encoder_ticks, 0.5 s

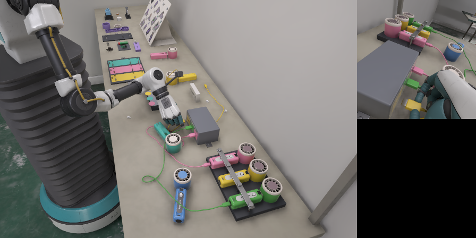R joints -13 31 98 -14 -92 133, 299 -534 28, 29 -22 -93, -50 -87 5, 4, tips 18 33 107, 19 59 109, 7 45 62, -10 43 56, -22 42 51. Torso joints 410. Base. Camera -276 -1051 729, 55 51 -66, 69 -73 1
1901,2401,3158,1894,1006,3558,4,18,33,107,19,59,109,7,45,62,-10,43,56,-22,42,51,410,0,0,2048

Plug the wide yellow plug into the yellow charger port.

1899,2407,3157,1902,1023,3550,0,18,39,103,20,51,104,7,45,63,-11,44,55,-22,42,51,410,0,0,2048
